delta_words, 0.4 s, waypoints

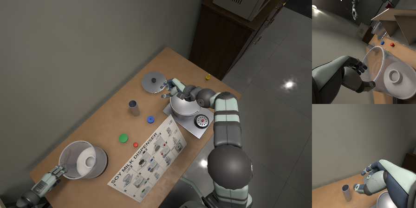R 15 618 336, -76 64 -6, -7 0 100, 18, tips 12 18 105, 13 61 106, 5 36 62, -9 34 55. L -447 784 -2, 5 94 33, -51 31 -80, 37, tips 13 -14 104, 18 -64 105, 3 -64 105, -10 -65 102. Base. Camera 1030, -2 91 41, 100 3 0

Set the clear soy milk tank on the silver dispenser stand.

R left 1 close 1t500500500i500500499m500500500r500500499 L left 3 down 74 near 1 tipaway 0 open 1t500500500i500500500m500500500r500499500 B500500500
